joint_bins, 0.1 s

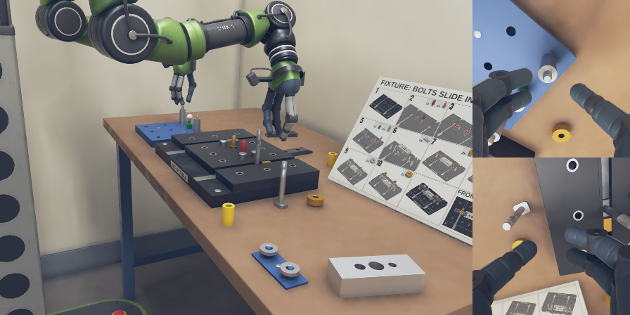R joints -5 -1 101 -40 -105 -89, 444 -258 161, -2 1 -100, 10 99 1, 26, tips 0 -22 146, 12 21 146, -12 21 147. L joints 14 -9 101 -15 -55 -155, 449 340 110, 0 0 -100, 83 56 0, 36, tips 0 27 146, 12 -26 147, -12 -26 147. Torso joints 795. Base. Camera -77 -1020 413, 45 83 -33, 88 -46 5

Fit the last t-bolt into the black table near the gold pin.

134 129 126 128 125 135 53 128 128 128 128 128 128 128 128 128 128 128 128 128 128 128 72 128 128 128 128 128 128 128 128 128 128 128 128 128
